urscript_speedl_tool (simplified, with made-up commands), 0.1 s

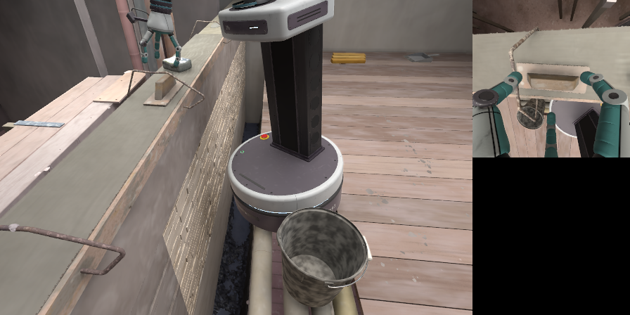R -240 229 795, -20 97 -12, 59 22 78, 89, tips 0 -51 123, 44 26 123, -44 26 123. Camera 906, -1 61 79, 100 2 0

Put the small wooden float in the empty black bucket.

speedl(in_tool([-0.006, 0.007, 0.021, 0.00, 0.00, 0.00]), a=5)
rq_move(69)
set_thumb([0.000, 0.017, -0.004])
set_index([-0.015, -0.015, -0.007])
set_middle([0.015, -0.015, -0.007])
